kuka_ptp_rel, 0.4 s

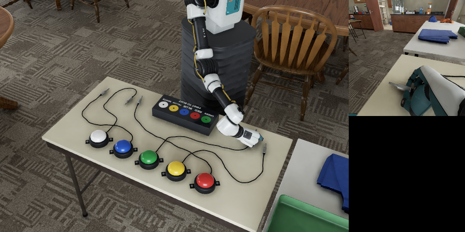R joints 33 13 51 61 -76 -36, 523 -179 2, -30 50 -81, 86 52 1, 2, tips 17 35 105, 18 60 107, 6 45 63, -10 41 56, -21 41 52. Torso joints 386. Base. Camera 1368 -1168 1315, -62 39 -68, 53 85 0

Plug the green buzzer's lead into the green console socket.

PTP_REL {A1 -5.35, A2 0.41, A3 18.32, A4 -6.18, A5 -2.55, A6 3.45}
GRIP(0.0)
SET_thumb({thumb_x 0.2, thumb_y -5.2, thumb_z 2.7})
SET_index({index_x -0.2, index_y 4.1, index_z 1.8})
SET_ring({ring_x 0.4, ring_y 1.6, ring_z -0.7})
SET_little({little_x -0.3, little_y 1.0, little_z -1.0})
